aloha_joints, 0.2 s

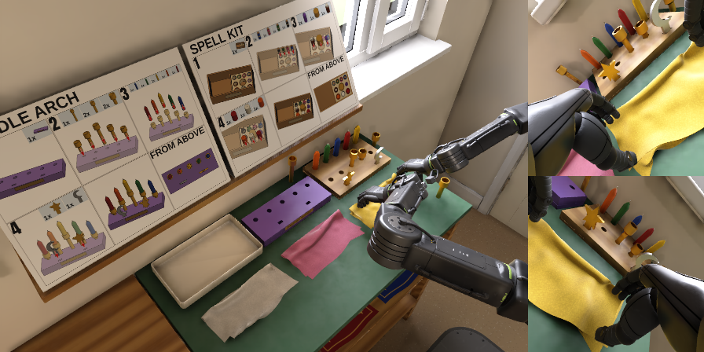R joints 98 33 -114 107 50 -64 90, 548 -87 51, 0 0 -100, 100 0 0, 49, tips 12 8 105, 18 70 106, 3 70 106, -10 71 102, -23 73 92. L joints 99 31 -115 106 51 -62 90, 552 80 51, 0 0 -100, -100 1 0, 50, tips 12 -8 104, 17 -70 105, 3 -71 105, -11 -71 102, -24 -72 92. Torso joints 648. Base. Camera 120 905 1091, 53 -45 -72, -65 -76 0
[1.723, 0.534, -2.009, 1.846, 0.897, -1.089, 1.572, 0.62, 0.012, -0.008, 0.104, 0.017, -0.070, 0.105, 0.003, -0.071, 0.105, -0.011, -0.071, 0.102, -0.024, -0.072, 0.092, 1.703, 0.567, -1.984, 1.870, 0.881, -1.110, 1.568, 0.61, 0.012, 0.008, 0.105, 0.018, 0.070, 0.106, 0.003, 0.070, 0.106, -0.010, 0.071, 0.102, -0.023, 0.073, 0.092, 0.648, 0.000, 0.000, 0.000]

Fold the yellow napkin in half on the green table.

[1.740, 0.520, -2.009, 1.797, 0.935, -1.067, 1.533, 0.62, 0.013, -0.008, 0.104, 0.017, -0.070, 0.105, 0.003, -0.071, 0.105, -0.011, -0.071, 0.102, -0.024, -0.073, 0.092, 1.723, 0.552, -1.990, 1.816, 0.920, -1.080, 1.528, 0.61, 0.013, 0.008, 0.105, 0.018, 0.070, 0.106, 0.003, 0.070, 0.106, -0.010, 0.071, 0.102, -0.023, 0.073, 0.092, 0.648, 0.000, 0.000, 0.000]
